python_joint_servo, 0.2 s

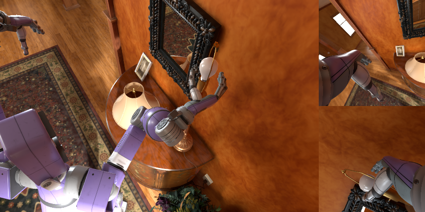R joints 104 13 32 114 -11 -96 61, 378 -481 701, 96 11 26, 11 -99 0, 79, tips 15 -1 125, 21 92 125, 4 94 125, -12 95 121. L joints 146 25 -68 52 80 -115 27, 447 194 635, 0 0 -100, -100 0 0, 96, tips 15 12 123, 21 -106 124, 4 -106 125, -13 -107 122. Torso joints 525. Camera -82 -401 1246, 50 8 -87, 20 -98 3
right.servo_j([1.810, 0.224, 0.554, 1.991, -0.184, -1.677, 1.072])
right.gripper.move(0.079)
right.move_thumb(0.015, -0.001, 0.125)
right.move_index(0.021, 0.092, 0.125)
right.move_middle(0.004, 0.094, 0.125)
right.move_ring(-0.012, 0.095, 0.121)
left.servo_j([2.555, 0.437, -1.184, 0.914, 1.398, -2.010, 0.465])
left.gripper.move(0.096)
left.move_thumb(0.015, 0.012, 0.123)
left.move_index(0.021, -0.106, 0.124)
left.move_middle(0.004, -0.106, 0.125)
left.move_ring(-0.013, -0.107, 0.122)
torso.move(0.525)

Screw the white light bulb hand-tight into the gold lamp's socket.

right.servo_j([1.900, 0.257, 0.677, 1.848, 0.010, -1.764, 1.008])
right.gripper.move(0.072)
right.move_thumb(0.015, 0.002, 0.125)
right.move_index(0.021, 0.089, 0.125)
right.move_middle(0.004, 0.089, 0.125)
right.move_ring(-0.012, 0.090, 0.121)
